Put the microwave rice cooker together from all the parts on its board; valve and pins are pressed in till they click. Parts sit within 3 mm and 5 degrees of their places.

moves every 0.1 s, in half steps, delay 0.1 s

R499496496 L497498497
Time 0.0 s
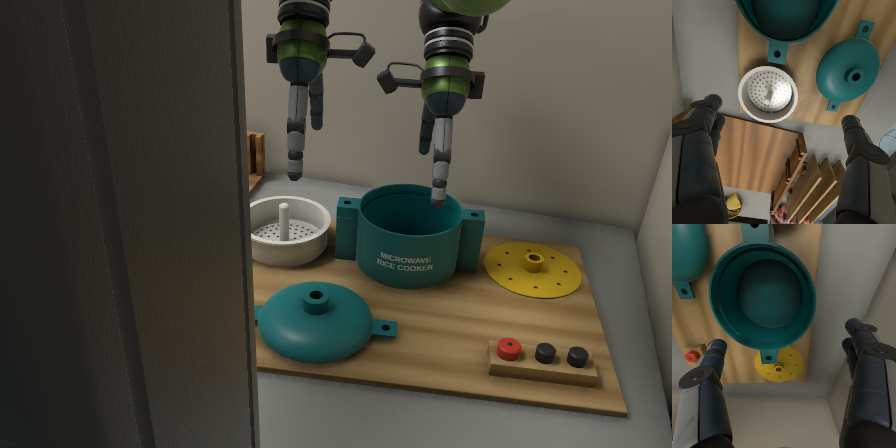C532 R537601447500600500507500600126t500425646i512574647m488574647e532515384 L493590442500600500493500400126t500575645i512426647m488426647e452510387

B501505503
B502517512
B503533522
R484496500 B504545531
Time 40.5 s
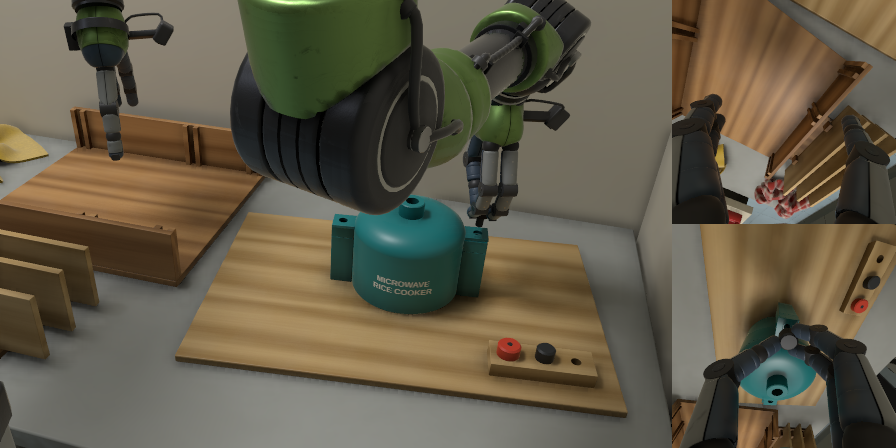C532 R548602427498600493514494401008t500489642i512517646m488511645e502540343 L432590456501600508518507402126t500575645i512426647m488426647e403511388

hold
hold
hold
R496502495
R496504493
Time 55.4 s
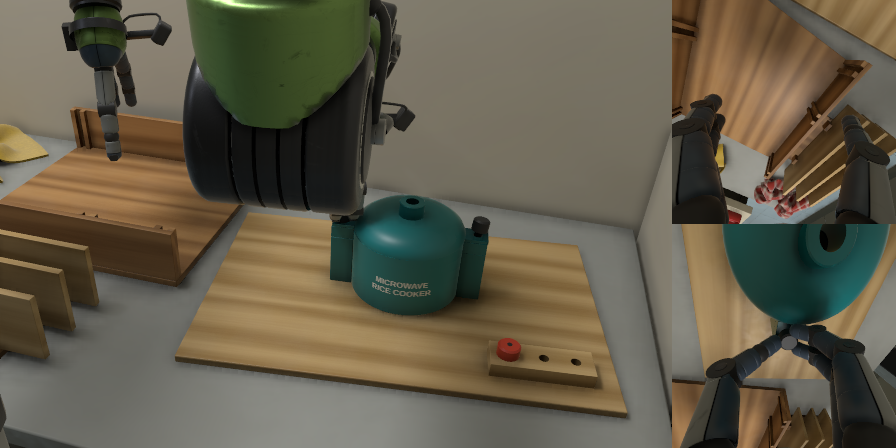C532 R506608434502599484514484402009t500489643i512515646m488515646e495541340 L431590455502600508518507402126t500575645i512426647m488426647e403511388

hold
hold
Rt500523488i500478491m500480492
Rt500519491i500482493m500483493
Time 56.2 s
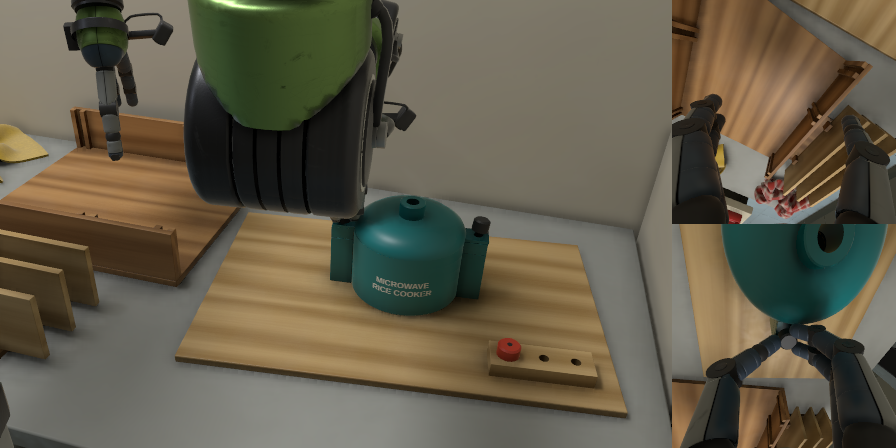C532 R506608433501599484514484402010t500488644i512515646m488515646e495541340 L432590456501600508518507402126t500575645i512426647m488426647e403511388

Rt500498500i500502500m500502500
R499494498t500497500i500503500m500503500
R502474499t500497500i500504500m500504500
R510450497t500490501i500509500m500509500
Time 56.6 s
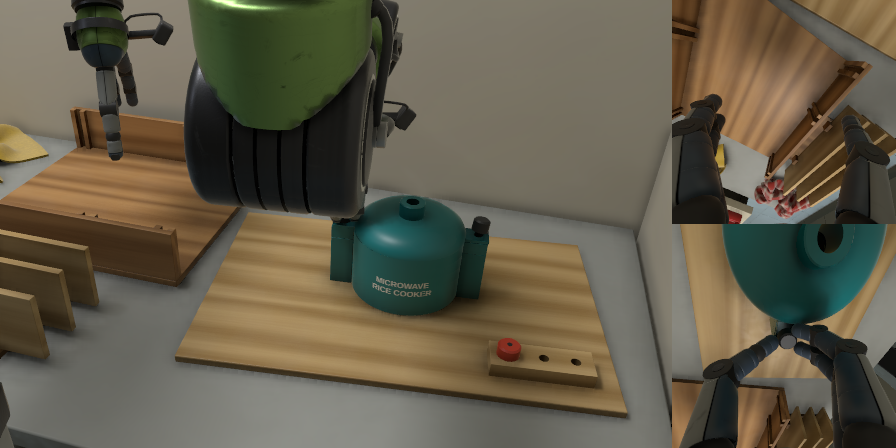C532 R506607434501599484514484402017t500485644i512518646m488519646e495541340 L432590455501600508518507402126t500575645i512426647m488426647e403511388

R536434490t500490501i500507500m500506500
R565430484
R594446478503500500500
R613464475
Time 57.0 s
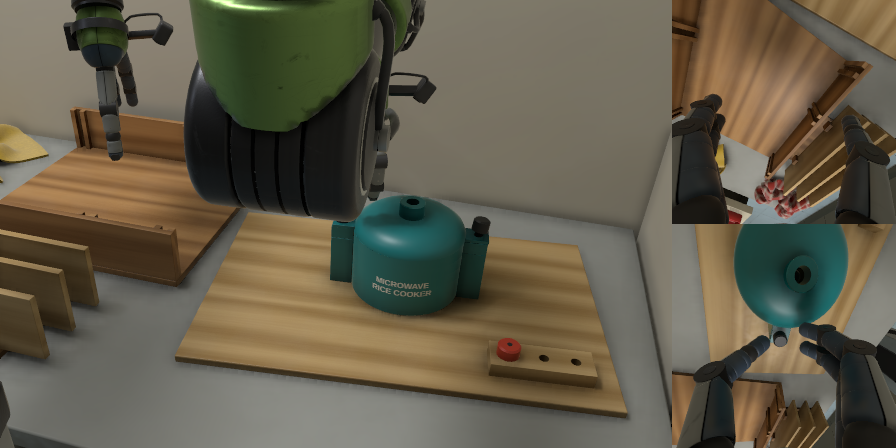C532 R513597432501599485514485402032t500475645i512525646m488525646e495541339 L431590456502600508518507402126t500575645i512426647m488426647e403511388

R621482473503500500500
R623494475504500499500
R620506474t500499500
R611516476
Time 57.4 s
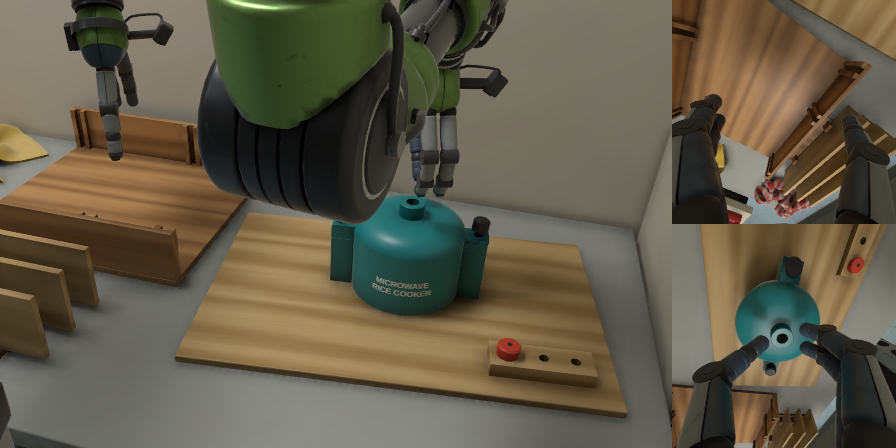C532 R536595428501599487514487402033t500475645i512525646m488525646e499541340 L432590455501600508518507402126t500575645i512426647m488426647e403511388

R587526482502500499500
R558534485
R529526491
hold
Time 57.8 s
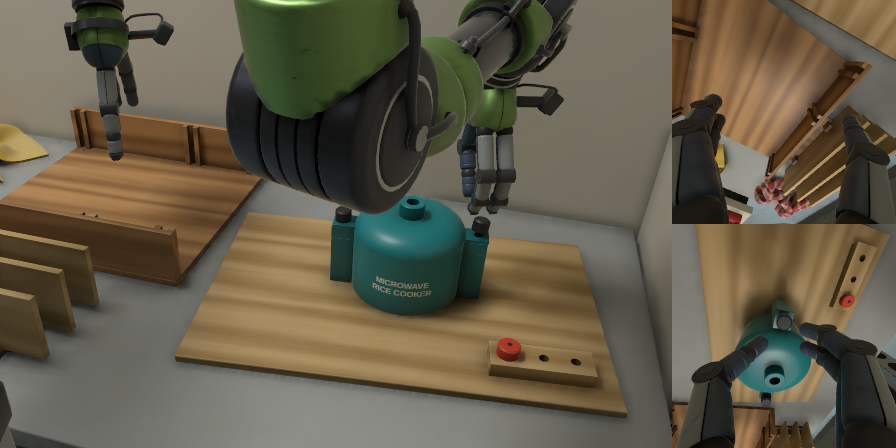C532 R547599426501599488514488402034t500474645i512525646m488525646e502540343 L432590456501600508518507402126t500575645i512426647m488426647e403511388

R503504497
R499500498
hold
hold
R499512498t500504500i500495500m500496500
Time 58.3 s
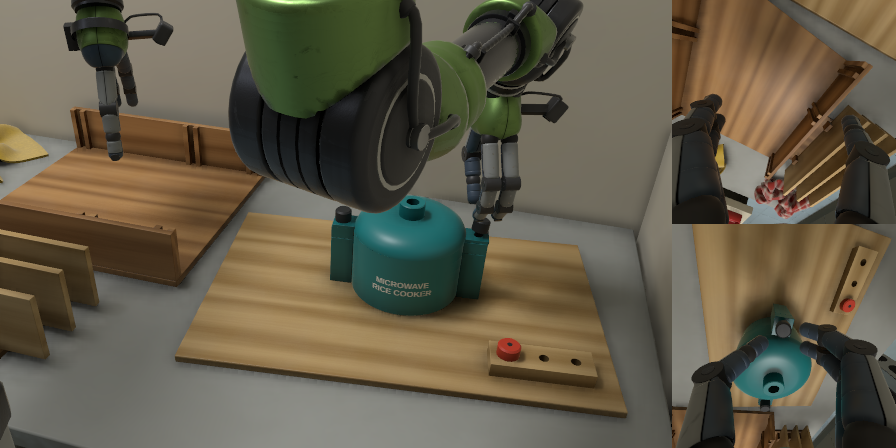C532 R548601426501599488514488402034t500474645i512525646m488525646e502540343 L432590455501600508518507402126t500575645i512426647m488426647e403511388

R500524497
R500532497t500504500i500495500m500496500
R500530497t500504500i500495500m500496500
R499520498t500504500i500495500m500496500
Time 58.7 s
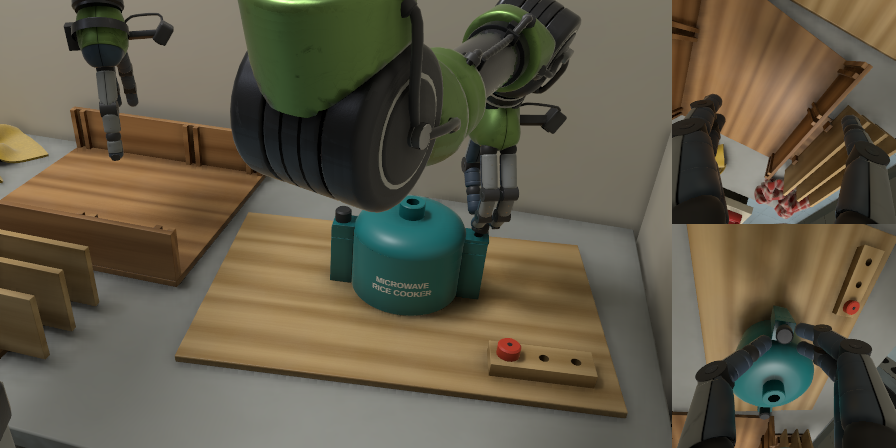C532 R549605426501599488514487402024t500479645i512519646m488520646e502540343 L432590456501600508518507402126t500575645i512426647m488426647e403511388

R499510498t500504500i500495500m500496500
Rt500504500i500495500m500496500
Rt500504500i500498500m500496500
Rt500504500i500501500m500496500
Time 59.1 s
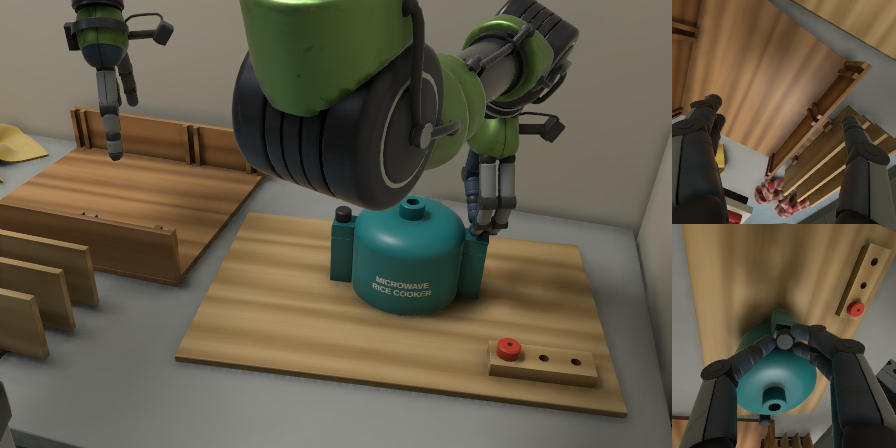C532 R549607426501599488514488402016t500483645i512515647m488516646e503540343 L432590456501600508518507402126t500575645i512426647m488426647e403511388

Rt500499500m500496500
Rm500496500
Rt500505498i500495498m500497499
Rt500517493i500487495m500489495
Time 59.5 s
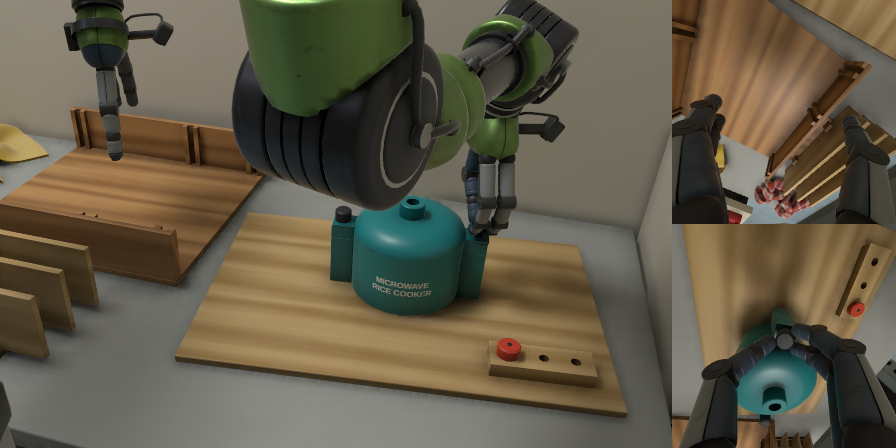C532 R549607426501599488514488402015t500482645i512517647m488513647e503540343 L432590456501600508518507402126t500575645i512426647m488426647e403511388

Rt500518493i500486495m500488495
Rt500518492i500484494m500487494
Rt500518492i500482493m500486494
Rt500518491
Rt500519491i500481492m500486494
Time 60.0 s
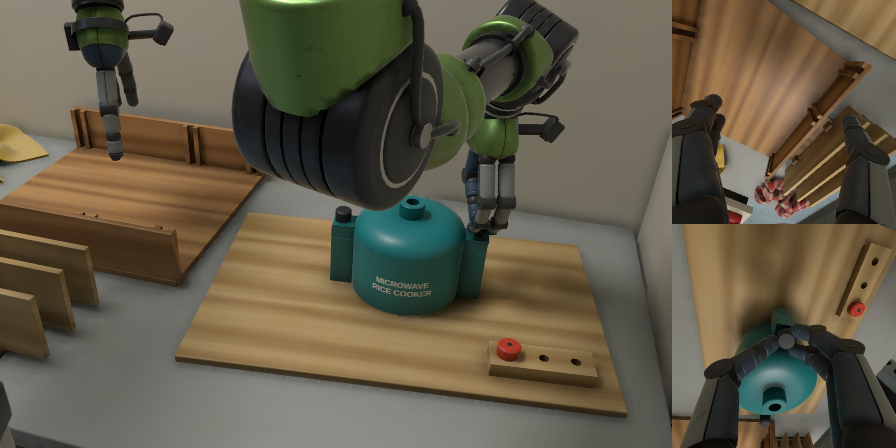C532 R549607426501599488514488402009t500487644i512515646m488511645e502540343 L432590456501600508518507402126t500575645i512426647m488426647e403511388

R497498497503500495500t500520490m500485493
R496496495507500489500i500480491
R493496495511500482500t500521490i500479491
R493496495513500481500m500484493
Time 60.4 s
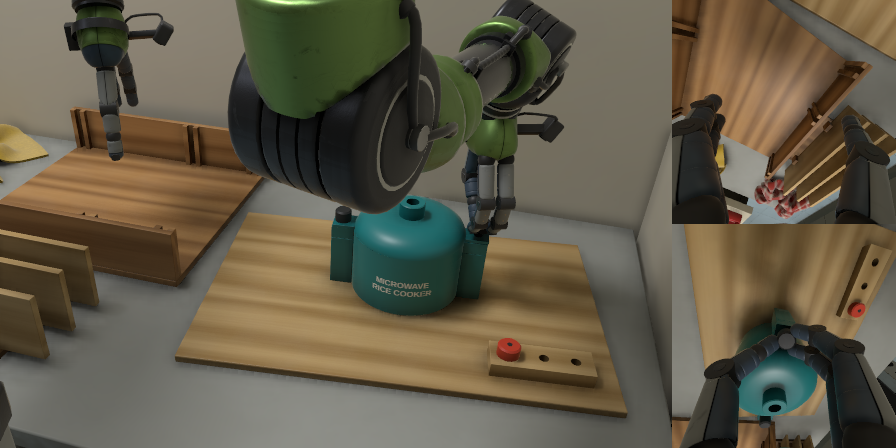C532 R548607426504599490514489402009t500487644i512515646m488511645e501541341 L432591456501600508518507402126t500575645i512426647m488426647e403511388

R493498495511500482500t500521489i500478490
R496502495t500522489m500483492
R497508497t500522488i500477490
R499514498t500523488i500477489
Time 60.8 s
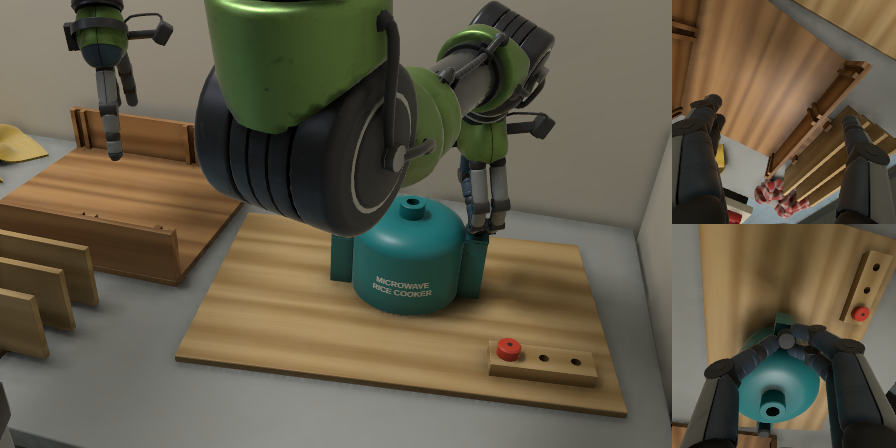C532 R548607425513599495513494401009t500487644i512515646m488510645e498541337 L431590455501600508518507402126t500575645i512426647m488426647e403511388

R499520498t500525487i500475488m500481491
R497526497t500524487
R499526496
hold
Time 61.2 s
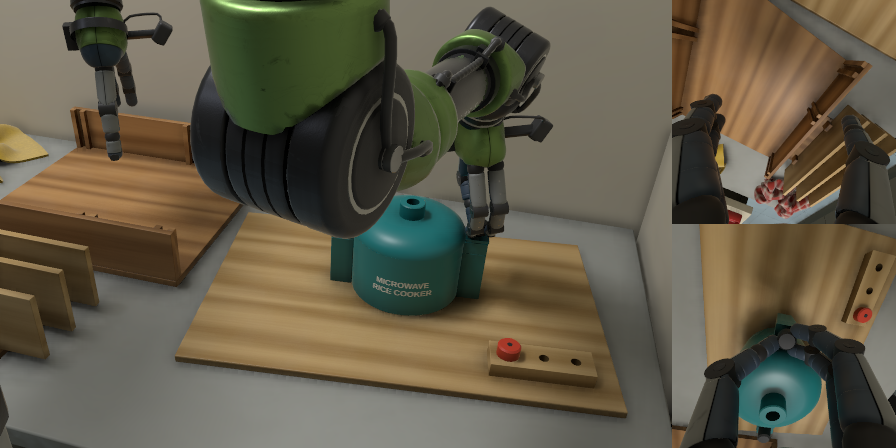C532 R548608426514599496513494401008t500488643i512515646m488510645e498541337 L431590455502600508518507402126t500575645i512426647m488426647e403511388

R500514497t500525486i500477490
R500500497
R500494497
hold
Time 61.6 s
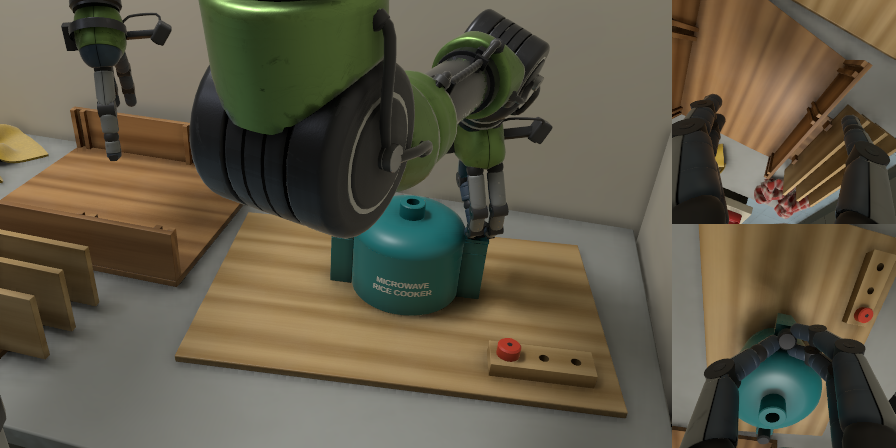C532 R548608426513599496513494401008t500488643i512516646m488510645e498541337 L431590455502600508518507402126t500575645i512426647m488426647e403511388

R499494496
hold
hold
hold
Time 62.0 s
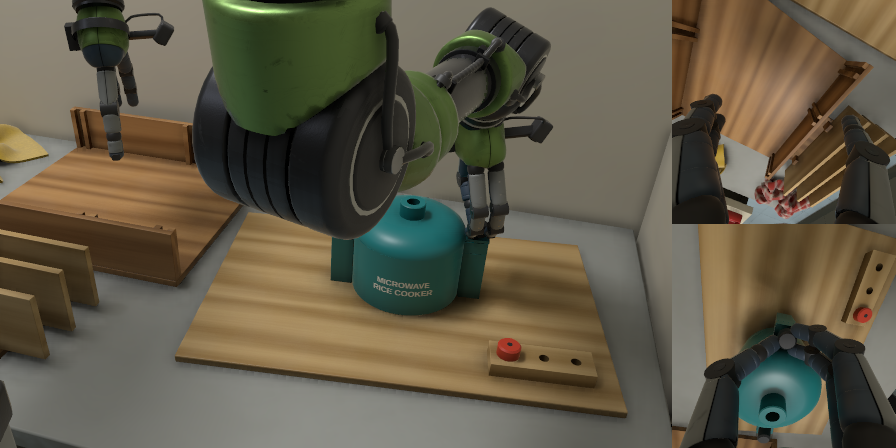C532 R548608425513599495513494401008t500488643i512516646m488511645e498541337 L432591456501600508519507402126t500575645i512426647m488426647e403511388

hold
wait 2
R500494500
hold
hold
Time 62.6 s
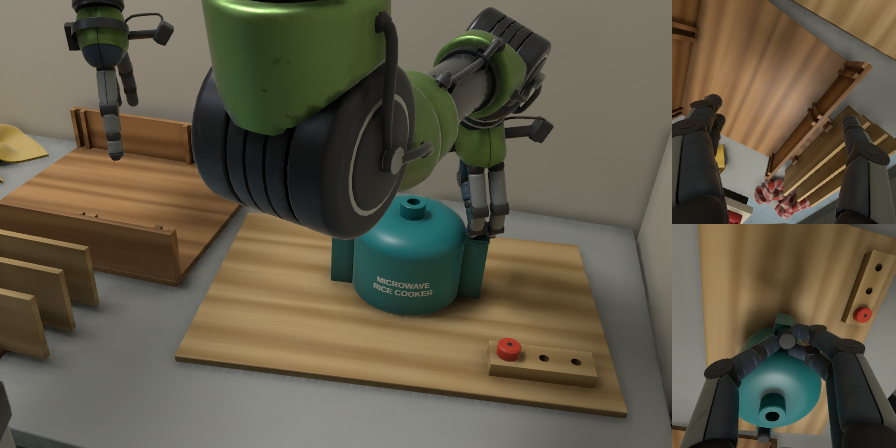C532 R548608426513599495513494401008t500488643i512516646m488511645e498541337 L432590456501600508518507402126t500575645i512426647m488426647e403511388

hold
Rt500519491i500482493m500485493
R497498497t500507497i500494498m500495498
Rt500499500i500501500m500501500
R497492497t500498500i500502500m500502500
R498468491t500497500i500503500m500503500
R500444479t500497500i500503500m500504500
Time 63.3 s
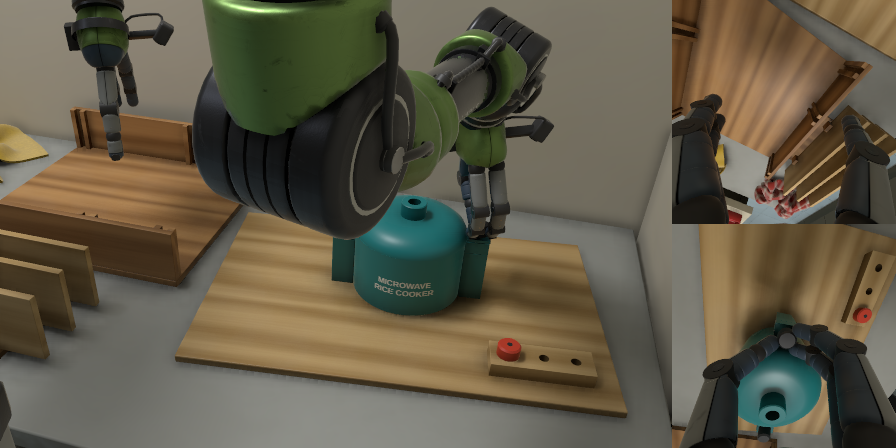C532 R548608425513599495513494401013t500485644i512518647m488513646e498541337 L432590456501600508518507402126t500575645i512426647m488426647e403511388

R506446442500500506500t500488501i500509500m500514500
R511466404498500510500m500512500
R514504381496500514500t500492501
R514538378496500514500i500502500m500504501
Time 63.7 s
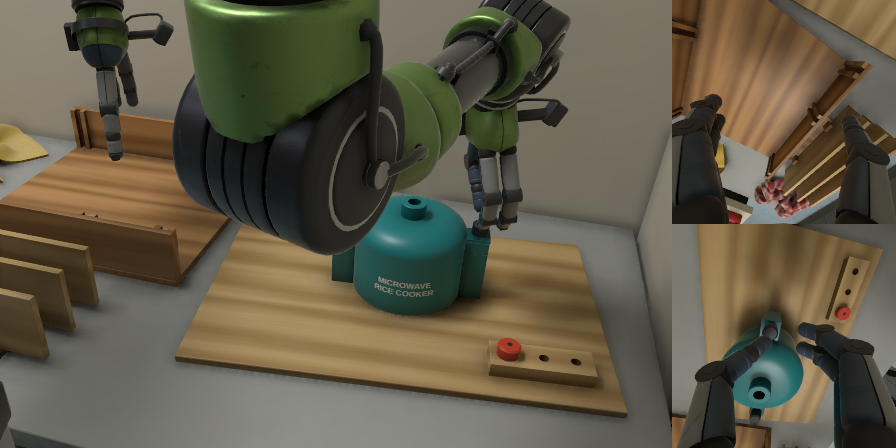C532 R549600416510599495513494401034t500475645i512526647m488524646e494542330 L432591456501600508518507402126t500575645i512426647m488426647e403511388

R514568383495500512500t500498501
R513584395495500510500
R508580414496500508500
R507566434
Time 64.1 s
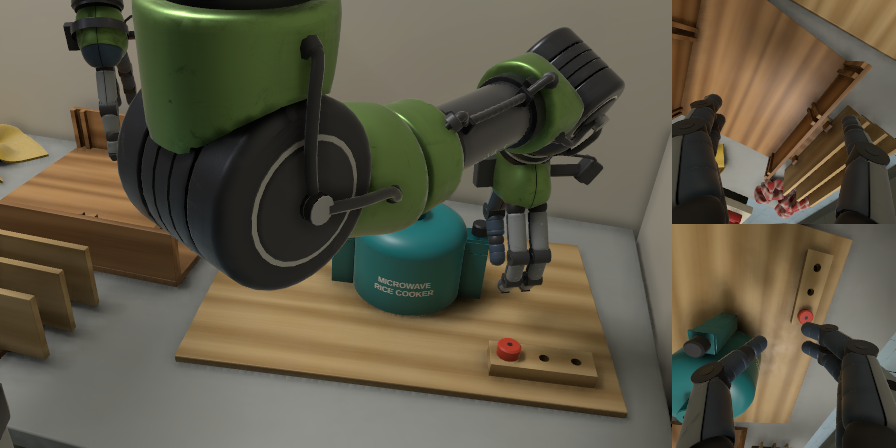C532 R552611397503600493514493401038t500472646i512527647m488527647e489542326 L432590455501600508518507402126t500575645i512426647m488426647e403511388

R502540459498500504500
R500520479
hold
R499500496
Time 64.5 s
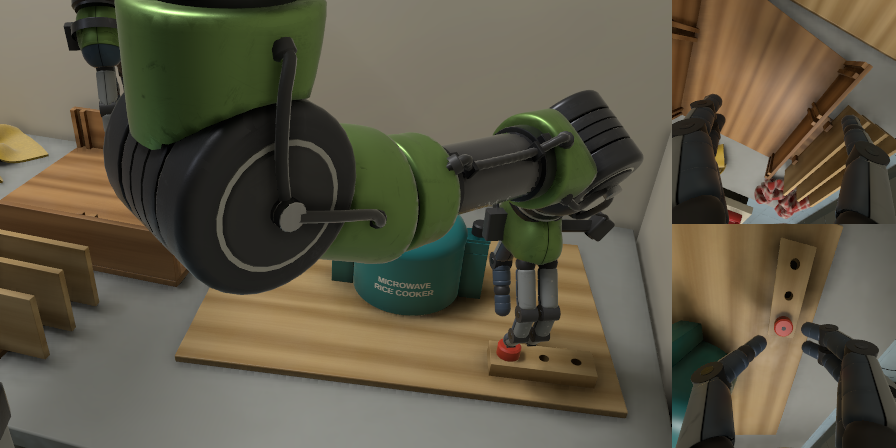C532 R553618391500600492514492401038t500472646i512527647m488527647e488541326 L432590456501600508519507402126t500575645i512426647m488426647e403511388

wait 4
R499500498
hold
hold
hold
R500514500t500505500i500495500m500495500
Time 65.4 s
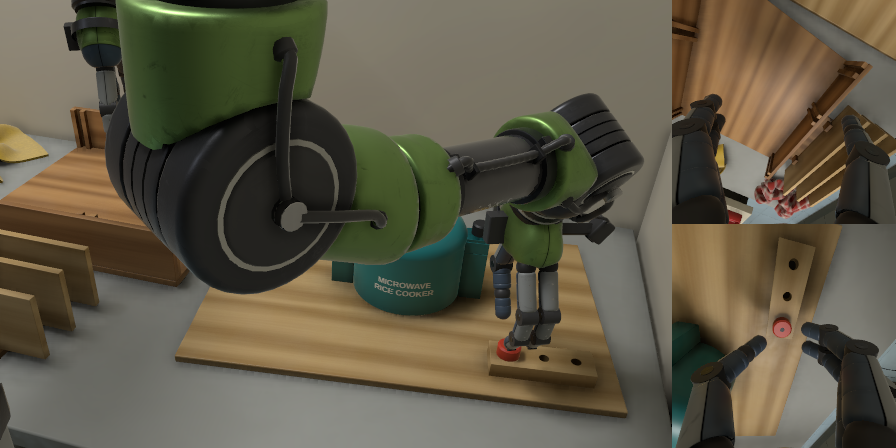C532 R553618390500600492514492401038t500472646i512527647m488527647e488541326 L432590455501600508518507402126t500575645i512426647m488426647e403511388

R501530502i500494500
R501540502t500506500i500494500m500494500
R500540500t500506500i500494500m500494500
R499526498t500506500i500494500m500494500
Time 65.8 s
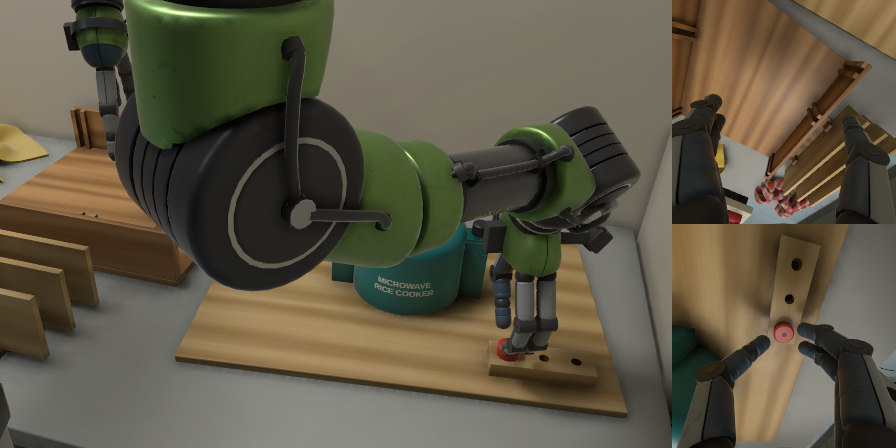C532 R553622391500600492514492401028t500477646i512522647m488523647e489542327 L432590455501600508518507402126t500575645i512426647m488426647e403511388

R499512498t500506500i500494500m500494500
Rt500506500i500494500m500494500
Rt500506498i500495498m500495498
Rt500517492i500487494m500487494
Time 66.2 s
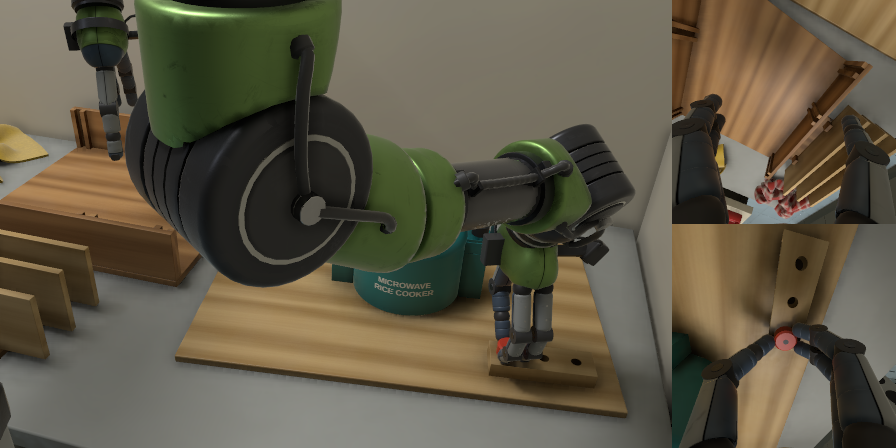C532 R553625391500600492514492401018t500482646i512517648m488517648e490542327 L431590455501600508519507402126t500575645i512426647m488426647e403511388

R499498496t500526485i500479490m500480490
R500476497t500528485i500478490m500478490
R499448498t500526486
R496412501m500477490
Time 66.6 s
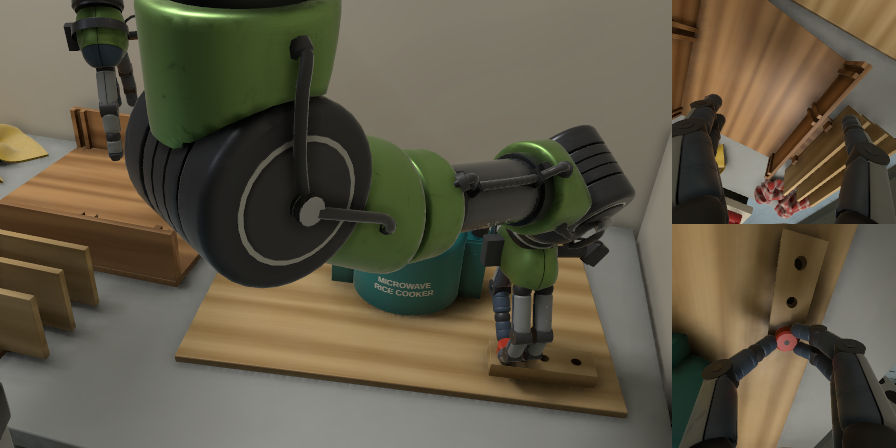C532 R553624391500600492514492401015t500485644i512516647m488517646e490542327 L432590456501600508518507402126t500575645i512426647m488426647e403511388

R493386504i500477490
R483374517t500525487
R474374535
R457392560
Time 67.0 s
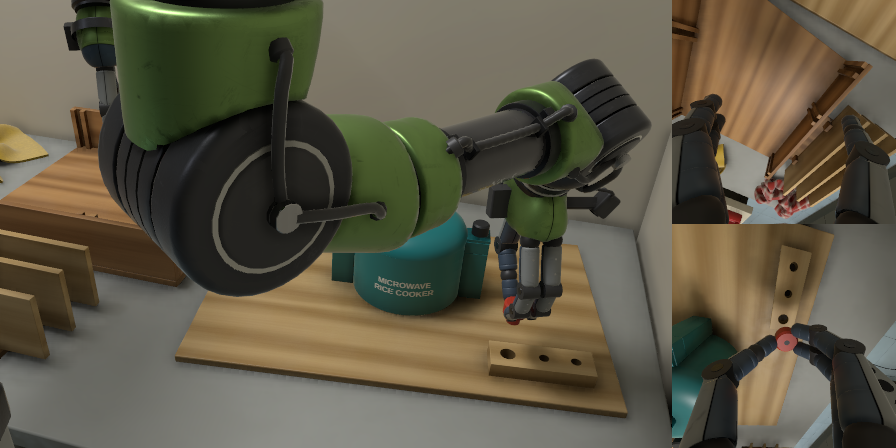C532 R552606393501600492514492401015t500484644i512516646m488517646e487541325 L431590455501600508518507402126t500575645i512426647m488426647e403511388

R444416582
R432448599
R424472609
R420492613
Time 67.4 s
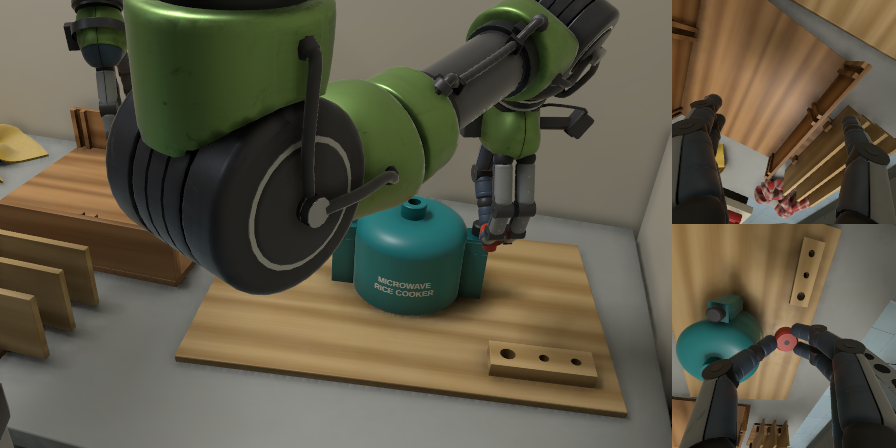C532 R544594404501600492514492401015t500485644i512516646m488517646e490542326 L432590455501600508518507402126t500575645i512426647m488426647e403511388

R420500613
R430504596
R444504576
R466502547
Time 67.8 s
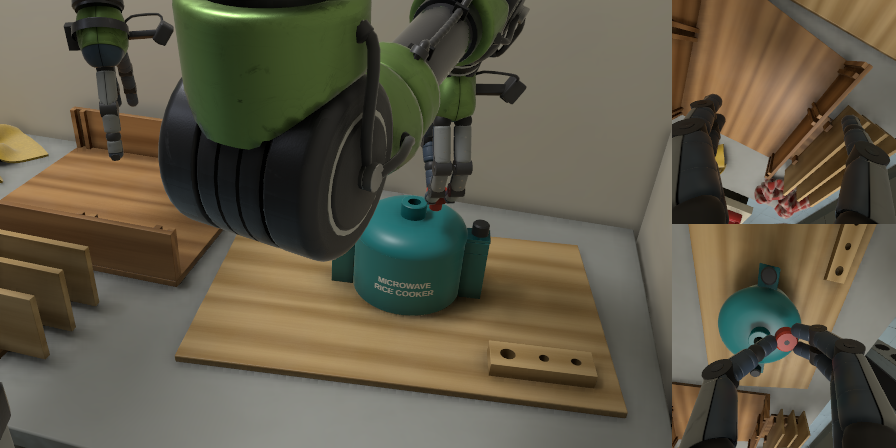C532 R532593423501600491514491401015t500485644i512516646m488517646e495542333 L432590456501600508518507402126t500575645i512426647m488426647e403511388

R483500523
hold
hold
hold
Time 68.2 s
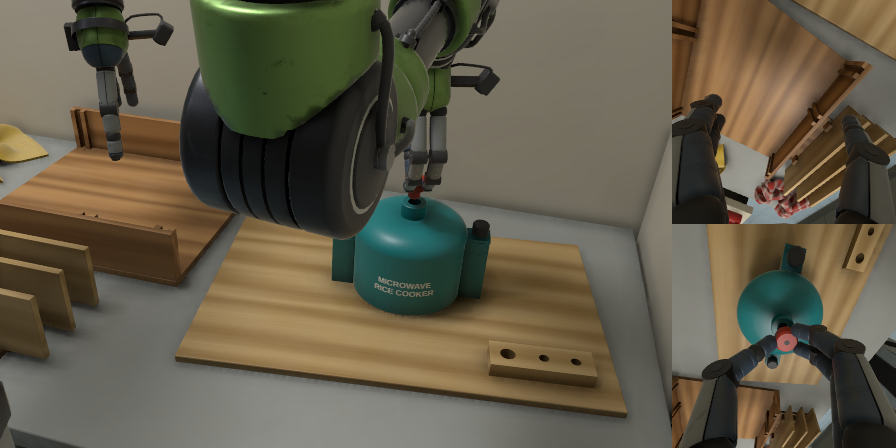C532 R528594429501600492514492401015t500485644i512516646m488517646e496541336 L432591456501600508518507402126t500575645i512426647m488426647e403511388

hold
R499502498499500498500
R500504500
R500508500
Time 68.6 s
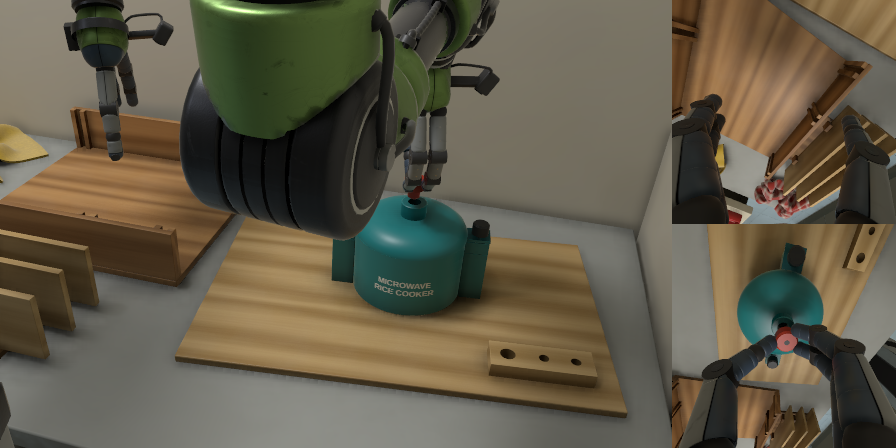C532 R528594429501600492514492401015t500485644i512516646m488517646e496541336 L432590455501600508518507402126t500575645i512426647m488426647e403511388

R502510499499500498500
R500514497
R499514498
R499514498
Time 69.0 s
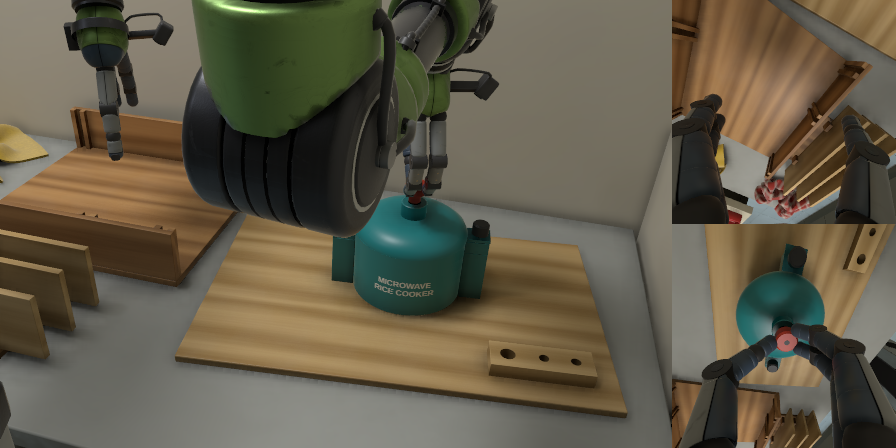C532 R528596429501600491514491401015t500485644i512516646m488517646e496541337 L432590456501600508518507402126t500575645i512426647m488426647e403511388

R499516498
R497520497
R499522498
R497526497t500524488i500477489
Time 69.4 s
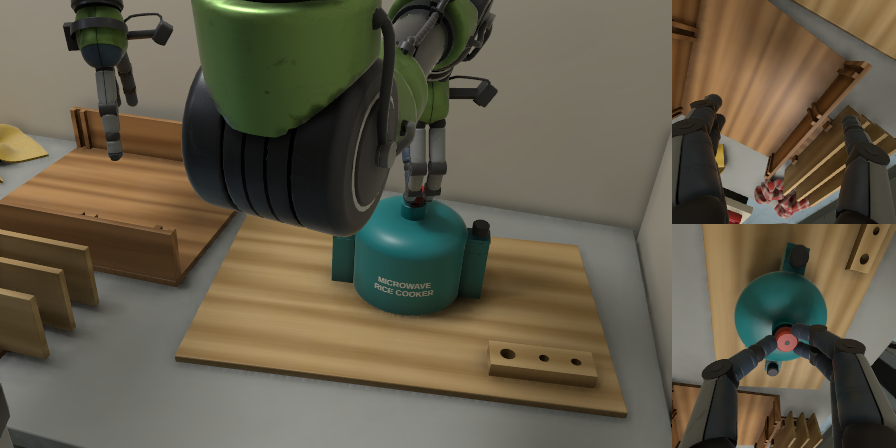C532 R528598429502600491514491401015t500485644i512516646m488517646e496541337 L431590455502600508518507402126t500575645i512426647m488426647e403511388

R497528497
R497522497
R499518496t500525487i500478491m500478491
R499506496
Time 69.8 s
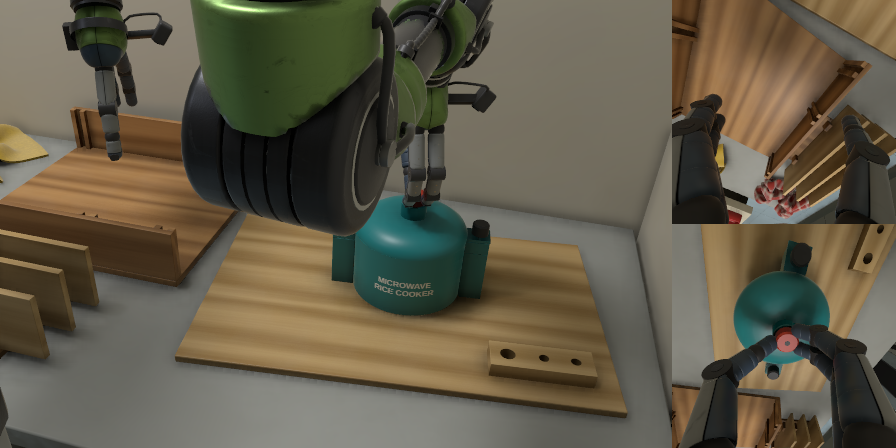C532 R528599429502600491514491401015t500485644i512516646m488517646e496541337 L431590455502600508518507402126t500575645i512426647m488426647e403511388

R499496496
R499494496
hold
hold
